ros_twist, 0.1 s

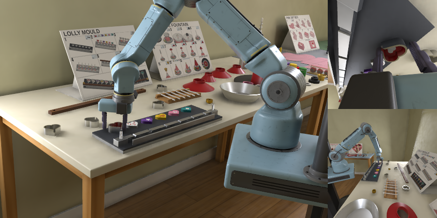R 540 59 814, 0 0 -100, 98 20 0, 54. Base. Camera 145 1149 1303, 22 -91 -34, -96 -26 7

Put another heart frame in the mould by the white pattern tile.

twist: {linear: {x: -0.013, y: 0.006, z: 0.029}, angular: {x: 0.00, y: 0.00, z: 0.00}}
gripper: {position: 0.061}
cmd_vel: {linear: {x: 0.000, y: 0.000}, angular: {z: 0.00}}
